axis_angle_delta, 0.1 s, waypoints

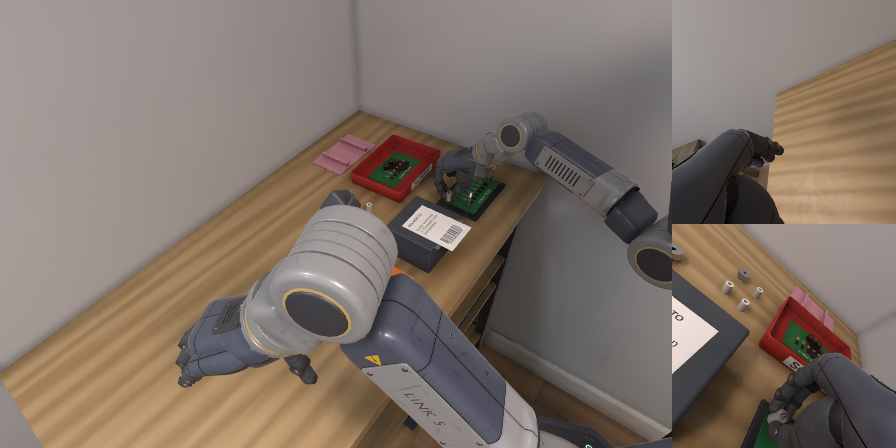R 379 -433 37, 1 -4 -100, 91 -41 3, 5, tips 15 36 124, 24 55 125, 6 56 125, -10 43 56, -22 42 51. L 553 154 277, 0 0 -100, -100 0 0, 96, tips 15 12 123, 21 -106 124, 4 -106 125, -13 -107 122, -28 -104 102. Base. Camera 377 324 697, 25 -66 -71, -96 -27 -9

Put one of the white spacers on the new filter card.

right position: -0.1 -0.1 -0.1; gripper: 0.0; thumb: 0.0 0.7 -0.2; index: -0.1 -0.3 -0.1; middle: 0.0 -0.5 -0.2; ring: 0.0 -0.1 0.0; little: 0.1 -0.1 0.1
left position: 0.0 0.0 0.0; rotation: -0.43 -0.90 -0.01 0.1
base: 0.0 -0.1 0.0
